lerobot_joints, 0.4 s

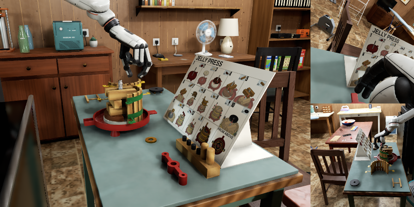R joints -10 5 108 -54 55 57, 636 9 203, 1 -1 -100, 77 -63 1, 24, tips 22 44 176, 33 89 178, 9 89 178, -14 57 94, -30 55 84. Torso joints 400. Base. Camera 225 -959 414, 44 84 -31, 89 -46 0
{"j1.pos": -9.8, "j2.pos": 5.1, "j3.pos": 108.3, "j4.pos": -53.8, "j5.pos": 54.9, "j6.pos": 57.1, "grip.pos": 17, "thumb_x.pos": 21.6, "thumb_y.pos": 44.1, "thumb_z.pos": 176.4, "index_x.pos": 33.4, "index_y.pos": 89.2, "index_z.pos": 178.1, "middle_x.pos": 8.8, "middle_y.pos": 88.9, "middle_z.pos": 177.7, "ring_x.pos": -13.8, "ring_y.pos": 57.0, "ring_z.pos": 94.1, "little_x.pos": -29.9, "little_y.pos": 55.1, "little_z.pos": 84.3, "t1.pos": 400.5, "forward.pos": 0.0, "left.pos": 0.0, "turn_left.pos": 0.0}

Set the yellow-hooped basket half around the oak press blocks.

{"j1.pos": -17.0, "j2.pos": 13.3, "j3.pos": 99.0, "j4.pos": -61.4, "j5.pos": 74.2, "j6.pos": 70.8, "grip.pos": 17, "thumb_x.pos": 21.7, "thumb_y.pos": 43.8, "thumb_z.pos": 176.4, "index_x.pos": 33.3, "index_y.pos": 89.3, "index_z.pos": 178.1, "middle_x.pos": 8.8, "middle_y.pos": 89.0, "middle_z.pos": 177.7, "ring_x.pos": -13.9, "ring_y.pos": 57.1, "ring_z.pos": 94.0, "little_x.pos": -29.5, "little_y.pos": 55.0, "little_z.pos": 84.4, "t1.pos": 400.4, "forward.pos": 0.0, "left.pos": 0.1, "turn_left.pos": 0.0}
